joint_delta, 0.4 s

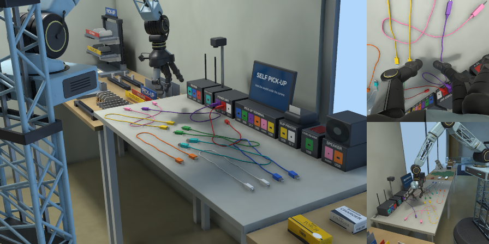R joints -8 48 -3 100 -2 32 -2, 743 51 130, 1 -5 -100, 99 15 0, 25, tips 0 -25 176, 30 124 157, 0 23 178, -30 123 159. Torso joints 634. Base. Camera -932 -1194 705, 78 53 -33, 55 -83 -4

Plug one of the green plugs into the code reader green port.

R463492409536631507769501t500500500i500500500m500501500r500502498 B500500500
